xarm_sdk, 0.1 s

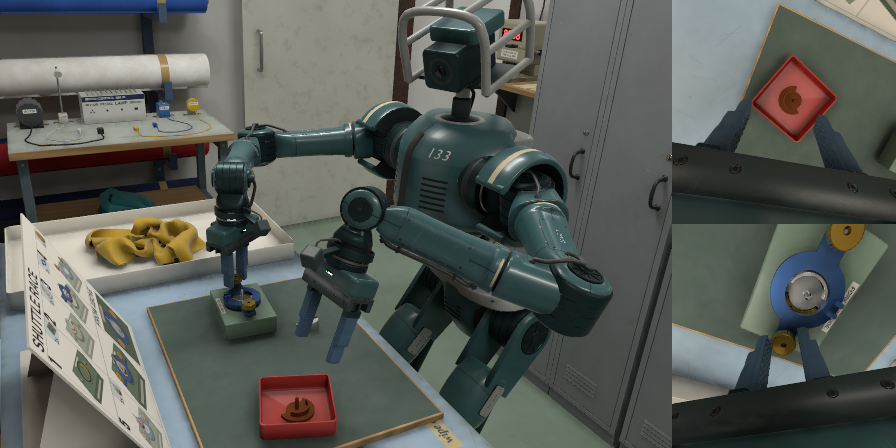R 492 -82 78, 0 1 -100, 84 54 1, 30. L 496 289 152, 36 5 -93, 14 -99 0, 70. Base. Camera 847 957 659, -45 -80 -39, -88 48 3
right.set_servo_cartesian([492.2, -81.7, 78.3, 179.6, -0.5, 122.6])
right.set_gripper_position(235)
left.set_servo_cartesian([495.5, 289.1, 151.7, 179.9, -21.2, 7.8])
left.set_gripper_position(543)
base.move(0.0, 0.0, 0.0)

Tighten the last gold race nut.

right.set_servo_cartesian([492.0, -81.3, 79.3, 179.2, -0.4, 149.8])
left.set_servo_cartesian([495.5, 289.1, 151.8, 179.9, -21.2, 7.8])
